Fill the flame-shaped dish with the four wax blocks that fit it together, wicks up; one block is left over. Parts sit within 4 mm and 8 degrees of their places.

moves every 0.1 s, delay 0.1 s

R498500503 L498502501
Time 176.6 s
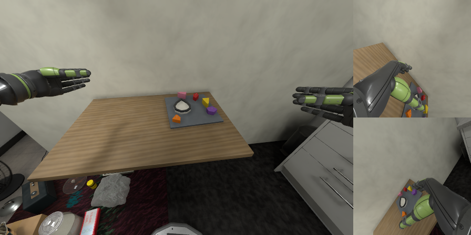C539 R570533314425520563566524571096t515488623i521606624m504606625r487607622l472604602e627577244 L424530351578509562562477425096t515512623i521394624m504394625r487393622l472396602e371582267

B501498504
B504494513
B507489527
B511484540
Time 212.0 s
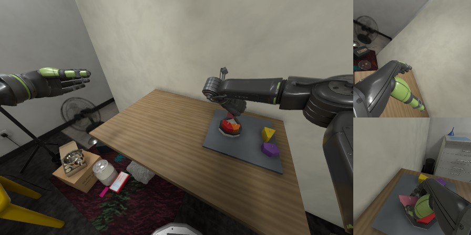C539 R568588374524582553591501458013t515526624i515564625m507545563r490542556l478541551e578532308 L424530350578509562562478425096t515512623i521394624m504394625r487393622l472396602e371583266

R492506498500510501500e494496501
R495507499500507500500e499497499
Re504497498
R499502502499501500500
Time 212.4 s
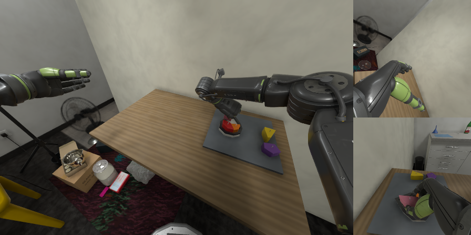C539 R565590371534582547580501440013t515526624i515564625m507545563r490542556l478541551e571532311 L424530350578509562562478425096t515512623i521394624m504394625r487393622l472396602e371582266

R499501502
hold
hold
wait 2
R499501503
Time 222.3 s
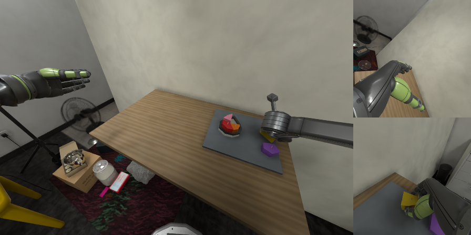C539 R606601350505582557600501490020t516522624i515570625m507545563r490542556l478542551e621541272 L424530350578509562562478425096t515512623i521394624m504394625r487393622l472396602e371583266

R501501501500481500500
R500501501500481500500
R500501501500482500500
R501501501500482499500
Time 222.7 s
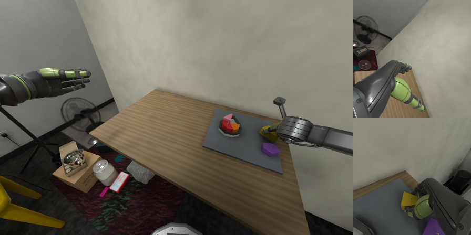C539 R606601350489582556598501519020t516522624i515570625m507545563r490542556l478542551e626546260 L424530350578509562562478425096t515512623i521394624m504394625r487393622l472396602e371583266

R501501502500482499500
R501502502500482500500
R501502502500481500500
R500502501500481500500
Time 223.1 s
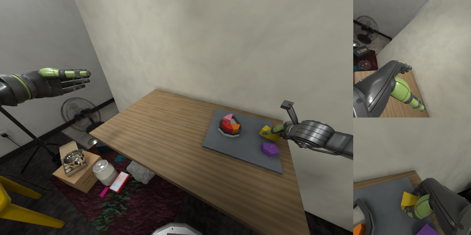C539 R606601350474582551589500545020t516522624i515570625m507545563r490542556l478542551e629549250 L423530350578509562562478425096t515512623i521394624m504394625r487393622l472396602e371583266

R500503501500483500500
R500504502500485500500
R500505502500488500500
R500506502500491500500
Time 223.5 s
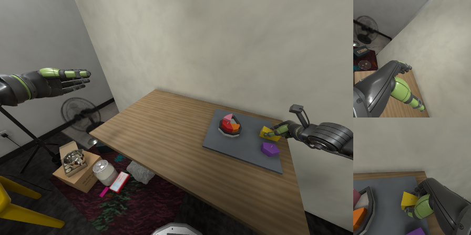C539 R606602350462582542575500567020t516522624i515570625m507545563r490542556l478542551e630552244 L423530350578509562562478425096t515512623i521394624m504394625r487393622l472396602e371583266

R499506501500495500500
hold
hold
hold
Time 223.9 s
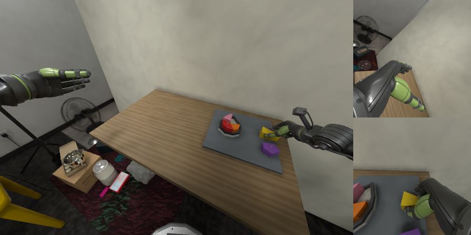C539 R606603350458582540568500573020t517522624i515570625m507545563r490542556l478542551e630553243 L423530350578509562562478425096t515512623i521394624m504394625r487393622l472396602e371583266

hold
Rt499515496r500501499
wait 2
Rt500508499i501492499
Rt500500501i500499500r500499500
Rt500498500i500502500
R498503502499500500500t500496500i500504500
Rt500496500i500504500
hold
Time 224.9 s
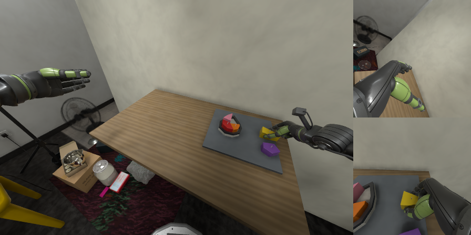C539 R606604350458582539568500573025t516519624i515573626m507545563r490542556l478542551e630553243 L423530350578509562562478425096t515512623i521394624m504394625r487393622l472396602e371583266

Rt499499500i500503500m500499505r500499504l500500502
Rl500500503
R499501501i500501500m500499505
Rm500500505r500500504l501498504
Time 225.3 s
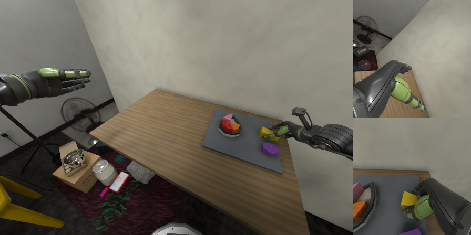C539 R605604350458582539568500573028t516517625i515576626m507544566r490541559l478542553e630553244 L423530350578509562562478425096t515512623i521394624m504394625r487393622l472396602e371583266

R499496501m500500505r500500504l500499503
R499488501m499500505r500500504
R498483501499503500500t499489500i500511500l500500502
R498484500499509500500t499481500i500519500m500500502r500500502
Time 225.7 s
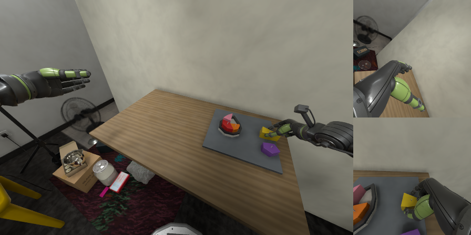C539 R606600350458582539569500572028t516517625i515576626m506544573r490541564l478540557e630553243 L423530350578509562562478425096t515512623i521394624m504394625r487393622l472396602e371583266

R498487500500515500500m500500501r500500502
R498492500500518500500i500509499l500500501
R498495500500518500500
R498498500500518500500
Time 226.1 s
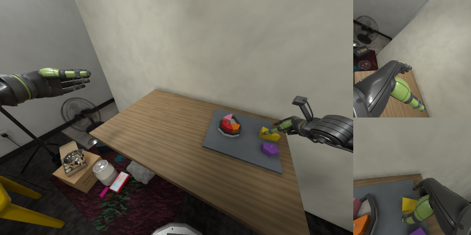C539 R606595349468582547584500555055t515499625i515595626m506544574r490541566l478540558e630551245 L423530350578509562562478425096t515512623i521394624m504394625r487393622l472396602e371583266

R498500500500518500500l501499501
R498501500499518500500
R498501500499519501500
R497501500500519501500
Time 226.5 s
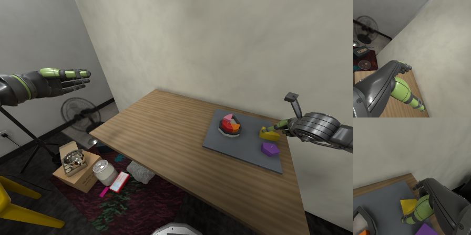C539 R606594349482582554595501530056t515498624i515595625m506544574r490541566l479539559e629548252 L423530350578509562562478425096t515512623i521394624m504394625r487393622l472396602e371583266

R497501500500518500500
R498501500500518500500
R498500501500518500500e494492514
R498501501499518500500
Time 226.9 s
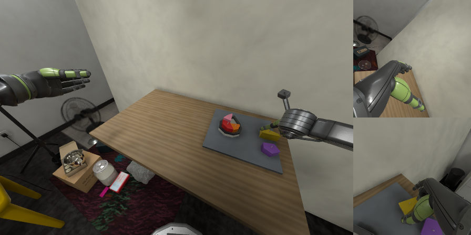C539 R606594348497582557600502502056t515498624i515595625m506544574r490541566l479539559e626545262 L423530350578509562562478425096t515512623i521394624m504394625r487393622l472396602e371583266

R498501501499518500500
R498502501500519500500
R498501501500518500500
R498502501500515500500
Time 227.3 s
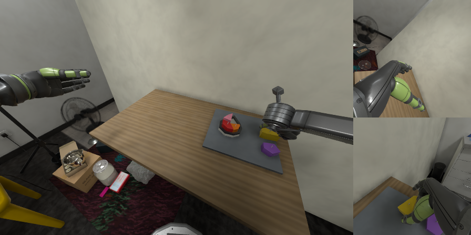C539 R606594348512582556598501478056t515498624i515595625m506544574r490541566l479539559e621541273 L424530350578509562562478425096t515512623i521394624m504394625r487393622l472396602e371583266

R499503501500512500500
R499504501500509500500
R499504501500505500500
hold
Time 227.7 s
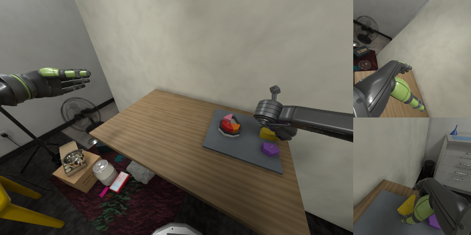C539 R607596348523582553591502459056t515498624i515595625m506544574r490541566l479539559e617541279 L424530350578509562562478425096t515512623i521394624m504394625r487393622l472396602e371583266

hold
hold
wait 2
R499508502499500500500
R499515503499500499500t500504500i500494500
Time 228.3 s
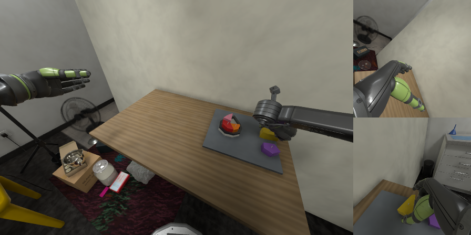C539 R607596348523582553591502458056t515498624i515595625m506544574r490541566l479539559e617541280 L424530350578509562562478425096t515512623i521394624m504394625r487393622l472396602e371583266

R499516503
R499513502t500504500i500494500
R500508501t500504500i500494500
Rt500504500i500499500
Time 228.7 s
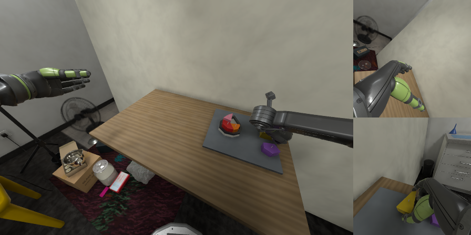C539 R607602348523582552591501458049t515502625i515589625m506544574r490541566l479539559e616543281 L424530350578509562562478425096t515512623i521394624m504394625r487393622l472396602e371583266

R499501501t500504500
Rt500499500i500499500
Rt500504500i500492500r500500499
Rt501510500i501486500m500500497r500500497l500500497
Rt501515500i501484500
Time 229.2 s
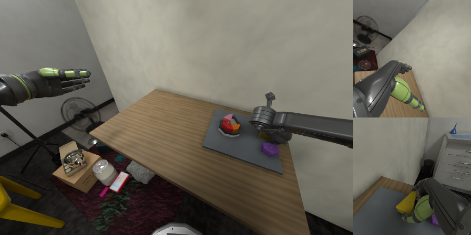C539 R607602348523582552591501458046t515505625i515587625m506544574r490541566l479539559e616544281 L424530350578509562562478425096t515512623i521394624m504394625r487393622l472396602e371583266

Rm500500497r500500497l501500497
R499499502t501516500i501485499m500500497r500500497l501501498
R499492501m500500497l501501498
R499484501t500516499m500500497r500500497l500500498
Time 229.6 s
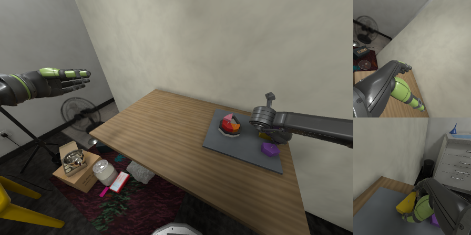C539 R607602348523582552591501458043t515505625i515584626m506544570r490540562l479540556e616544281 L424530350578509562562478425096t515512623i521394624m504394625r487393622l472396602e371583266

R499478501500499500500m500500497r500500497l500500498
R498475502499497500500
R495477504499493500500m500500497r500501497l500501498
R493480506500488500500e510492480
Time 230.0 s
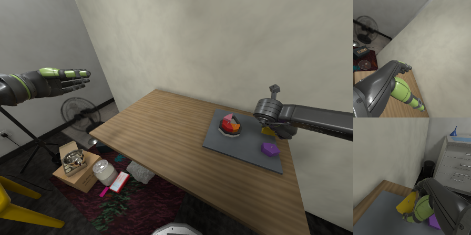C539 R607593348522582552592501460043t515506624i515584626m506544567r490540559l479540554e617541279 L424530350578509562562478425096t515512623i521394624m504394625r487393622l472396602e371583266

R492485508500484500500m500500497l500501498
R490490508500482500500
R490494508500482499500t502515500m500501498r500501499l500501499
R490495509500482499500
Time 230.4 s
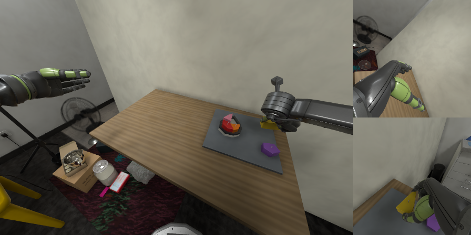C539 R603586351510582556598501481043t515506624i515584626m506544564r490541557l478541551e619538275 L424530350578509562562478425096t515512623i521394624m504394625r487393622l472396602e371583266

R491497510500482500500
R491498510500481500500t501516499r499501499
R491499509500481500500
R490500509500482500500
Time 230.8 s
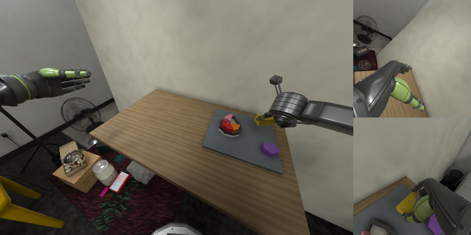C539 R598585354494582556600500509043t515505625i515583626m506545563r490542556l478542551e622539270 L424530350578509562562478425096t515512623i521394624m504394625r487393622l472396602e371583266

R490500509500482500500
R490501509500482500500
R490501510500482500500
R491501510500482500500
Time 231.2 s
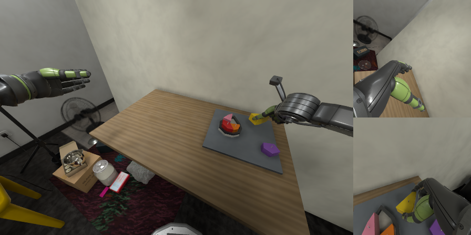C539 R593584358479582552593501537043t515506624i515583626m506545563r490543556l478542551e624541265 L424530350578509562562478425096t515512623i521394624m504394625r487393622l472396602e371583266

R491501510500482500500
R490501510500482500500
R490500510500481500500e505503485
R490500510500481500500
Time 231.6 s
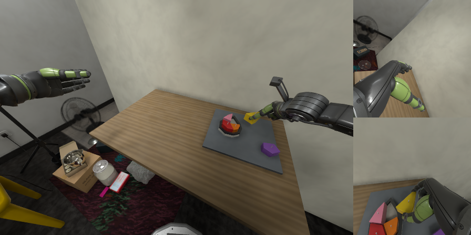C539 R589585361465583545580501561043t515506624i515583626m506545563r490543556l478542551e625543263 L423530350578509562562478425096t515512623i521394624m504394625r487393622l472396602e371583266

R490500510500482500500
R489501510500482500500
R489501510500482500500
R490501510500482500500
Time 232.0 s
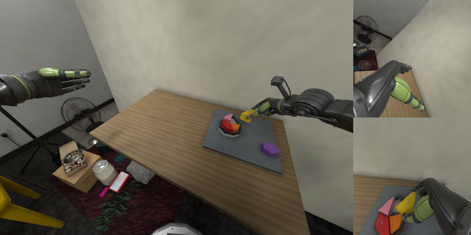C539 R584584364454582533559501580043t515506624i515583626m506545563r490543556l478542551e625542263 L423530350578509562562478425096t515512623i521394624m504394625r487393622l472396602e371583266

R490501510500482500500
R489502511500481499500
R489502511500481499500
R489503510500482500500
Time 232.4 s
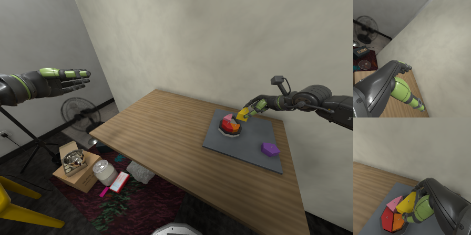C539 R580585368447582519535501594043t515506624i515583626m506545563r490543556l478542551e624542267 L423530350578509562562478425096t515512623i521394624m504394625r487393622l472396602e371583266

R490503509501484500500
R491504508501486500500e499504503
R493505506500489500500
R494505504500493500500
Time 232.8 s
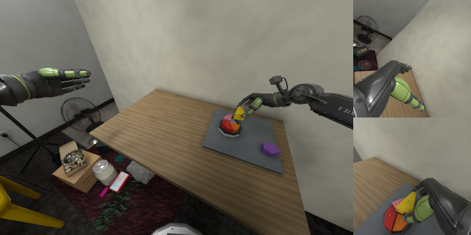C539 R576586371443582506511501599043t515506624i515583626m506545563r490543556l478542551e621543273 L423530350578509562562478425096t515512623i521394624m504394625r487393622l472396602e371583266

R497504502
R499502501500499500500
hold
hold
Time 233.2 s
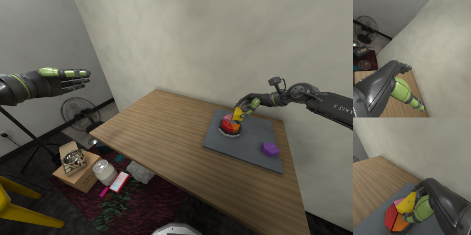C539 R574587371443582503505500600043t515506624i515583626m506545563r490543556l478542551e620544275 L424530350578509562562478425096t515512623i521394624m504394625r487393622l472396602e371583266

R499501502t500516500
hold
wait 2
R499501501
R499503502
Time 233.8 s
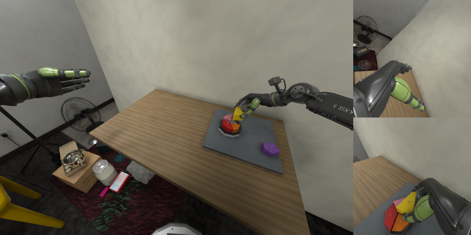C539 R574587371443582502505500600043t515506625i515583626m506545563r490543556l478542551e620544275 L424530350578509562562478425096t515512623i521394624m504394625r487393622l472396602e371583266

R500505503499499500500
R500506504
R500506503
R499506502
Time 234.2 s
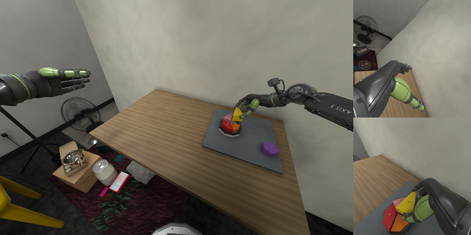C539 R575589372443582501504501600043t515506625i515583626m506545563r490543556l478542551e619545276 L424530350578509562562478425096t515512623i521394624m504394625r487393622l472396602e371583266

R499506501
R499506502
R499506502
R498506502
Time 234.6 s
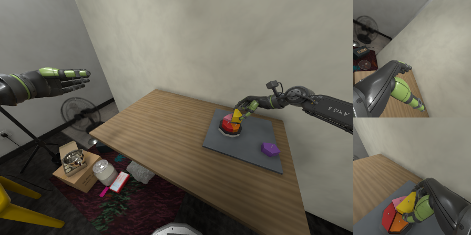C539 R575591372443582501504501600043t515506625i515583626m506545563r490543556l478542551e619546277 L424530350578509562562478425096t515512623i521394624m504394625r487393622l472396602e371583266

R499506502
R500506503
R500505503
R499505501
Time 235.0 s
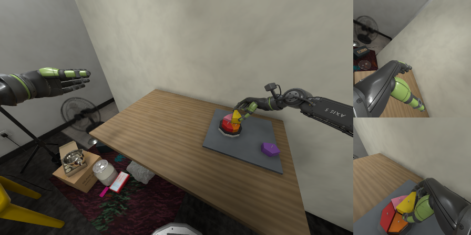C539 R575593373443582501504501600043t515506625i515583626m506545563r490543556l478542551e619547277 L424530350578509562562478425096t515512623i521394624m504394625r487393622l472396602e371583266

R498506500
R498506499
R499506499
R499506500
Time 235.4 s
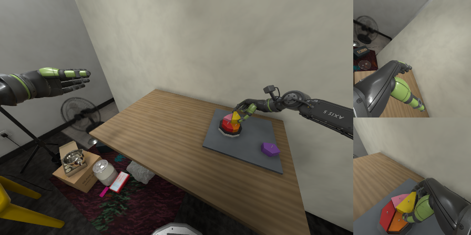C539 R574595372443582501504501600043t515506625i515583626m506545563r490543556l478542551e619548277 L424530350578509562562478425096t515512623i521394624m504394625r487393622l472396602e371583266

R499506501
R499506502
R499506503
R499506502
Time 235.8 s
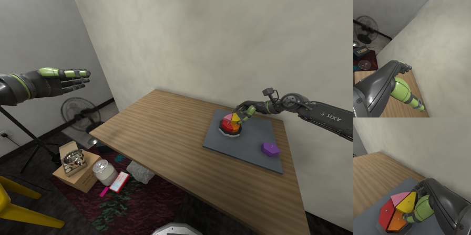C539 R574598372443582501504501600043t515505625i515583626m506545563r490543556l478542551e620549277 L424530350578509562562478425096t515512623i521394624m504394625r487393622l472396602e371583266

R499506502
R500505502
hold
R498501502 L498502502
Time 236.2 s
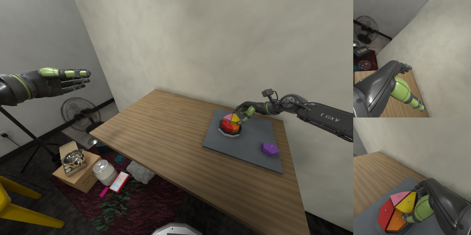C539 R575599373442582501504501600044t516505625i515583626m506545563r490543556l478542551e619549278 L424530350578509562562478425096t515512623i521394624m504394625r487393622l472396602e371583266

hold
R499501501
hold
hold
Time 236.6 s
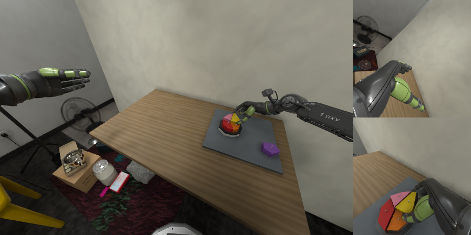C539 R575598372443582501504501600044t516505625i515583626m506545563r490543556l478542551e619549277 L423530350578509562562478425096t515512623i521394624m504394625r487393622l472396602e371583266

hold
Rt500508500i500493500
Rt499500500i500499500
Rt500498500i500502500
Rt500496500i500504500
hold
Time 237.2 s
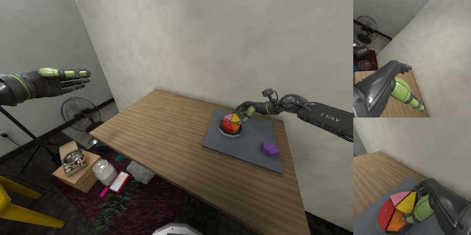C539 R575598372443582501504501600047t516503625i515585626m506545563r490543556l478542551e619549277 L423530350578509562562478425096t515512623i521394624m504394625r487393622l472396602e371583266

hold
R499497501t500501500i500504500m500499503r500499502l500499502
R499490501t500502500m500499505r500500503l501498503
R498481501m500500506r500499503l500499502
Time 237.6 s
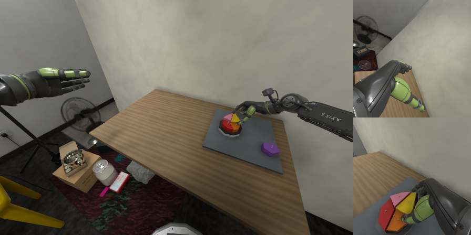C539 R575598372443582501504501600050t516501625i515588626m506544563r490542556l478542551e619549277 L423530350578509562562478425096t515512623i521394624m504394625r487393622l472396602e371583266

R498474501m500500506r500499507l501498503
R499469498500502502500m500500506l501499505
R499468494501506505500m500500505l501499505
R498472489501509507500r500500502
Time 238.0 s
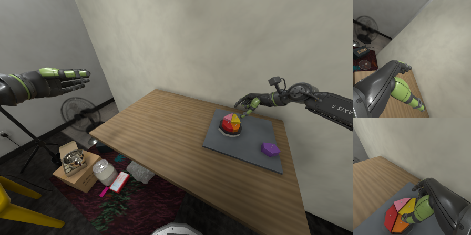C539 R574587372442581502505501600049t515503625i515591626m506544571r490541563l479539555e620546276 L423530350578509562562478425096t515512623i521394624m504394625r487393622l472396602e371583266

R497478486501511509500m500500502r500500502l500500502
R498484485502512511500
R498489485503512511500
R497492486503512510500
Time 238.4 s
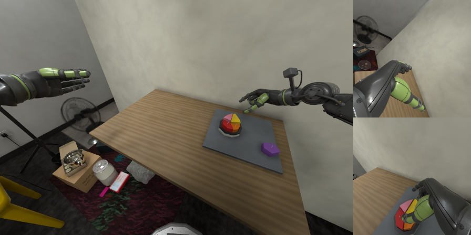C539 R574576366433573514521500598049t515503625i515591626m506544574r490541566l479539559e624544266 L423530350578509562562478425096t515512623i521394624m504394625r487393622l472396602e371583266

R496493488502510508500
R497495491502508507500
R497497494502506505500
R498499497501503503500
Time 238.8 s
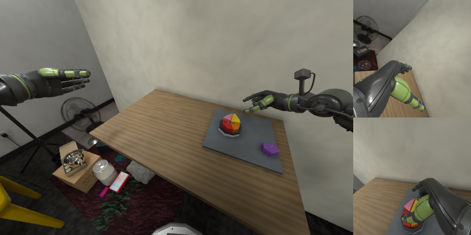C539 R573571361427562529537499593049t515503625i515591626m506544574r490541566l479539559e627546257 L423530350578509562562478425096t515512623i521394624m504394625r487393622l472396602e371583266

hold
R498501501
hold
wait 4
R499502502
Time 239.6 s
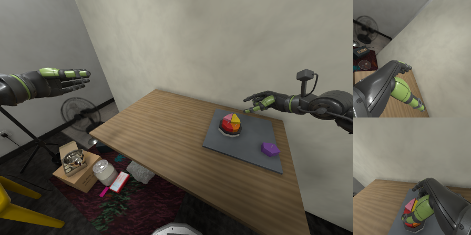C539 R573571360427561531538499592049t515503625i515591626m506544574r490541566l479539559e628547256 L423530350578509562562478425096t515512623i521394624m504394625r487393622l472396602e371583266

hold
R498502501
hold
hold
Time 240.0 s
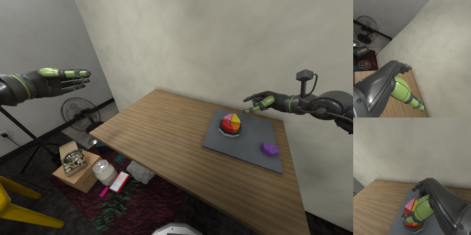C539 R572571360427561531538499592049t515503625i515591626m506544574r490541566l479539559e628547256 L423530350578509562562478425096t515512623i521394624m504394625r487393622l472396602e371583266

hold
hold
hold
hold
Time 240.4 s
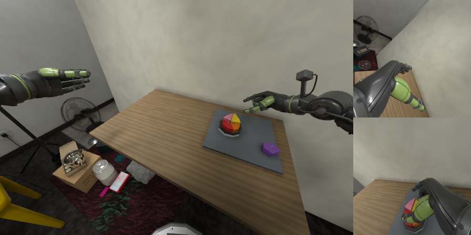C539 R572571360427561531538500592049t515503625i515591626m506544574r490541566l479539559e628547256 L423530350578509562562478425096t515512623i521394624m504394625r487393622l472396602e371583266

hold
hold
